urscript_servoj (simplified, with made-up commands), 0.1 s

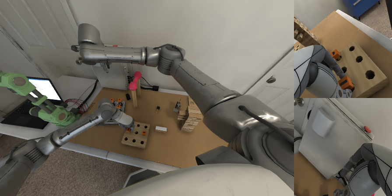R joints 86 22 -66 85 50 -98 91, 734 43 364, 0 0 -100, 96 -29 0, 17, tips 15 27 134, 17 74 135, 7 47 80, -11 44 71. L joints 42 34 -59 114 80 -72 -46, 442 7 63, 0 0 -100, 51 86 0, 11, tips 15 -31 134, 16 -70 136, 7 -47 80, -11 -44 71. Torso joints 755. Base. Head -18 48. Camera 132 -23 701, 63 -21 -74, -31 -95 0
right: servoj([1.4963, 0.3912, -1.1555, 1.4912, 0.8650, -1.7153, 1.5838])
right: rq_move(212)
right: set_thumb([0.015, 0.027, 0.134])
right: set_index([0.017, 0.074, 0.135])
right: set_middle([0.007, 0.047, 0.080])
right: set_ring([-0.011, 0.044, 0.071])
left: servoj([0.7271, 0.5855, -1.0381, 1.9871, 1.3888, -1.2651, -0.8103])
left: rq_move(227)
left: set_thumb([0.015, -0.031, 0.134])
left: set_index([0.016, -0.070, 0.136])
left: set_middle([0.007, -0.047, 0.080])
left: set_ring([-0.011, -0.044, 0.071])
set_torso([0.755])
set_base([0.000, 0.000, 0.0000])
set_head([-0.3138, 0.8363])

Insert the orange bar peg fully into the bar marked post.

right: rq_move(213)
right: set_index([0.017, 0.073, 0.135])
right: set_ring([-0.011, 0.043, 0.071])
left: servoj([0.7446, 0.5958, -1.0232, 2.0145, 1.4069, -1.2794, -0.7843])
left: rq_move(255)
left: set_thumb([0.015, -0.036, 0.133])
left: set_index([0.017, -0.064, 0.134])
left: set_middle([0.006, -0.047, 0.079])
left: set_ring([-0.011, -0.044, 0.070])
